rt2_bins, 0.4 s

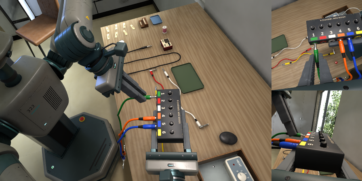R 698 38 1078, -33 94 1, 94 33 2, 70. L 601 61 1106, 45 17 -88, 33 -94 -1, 11. Camera 777 -232 1601, -33 50 -80, 91 38 -14

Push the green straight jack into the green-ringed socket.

0 128 128 128 128 128 128 135 140 134 128 130 126 123 254
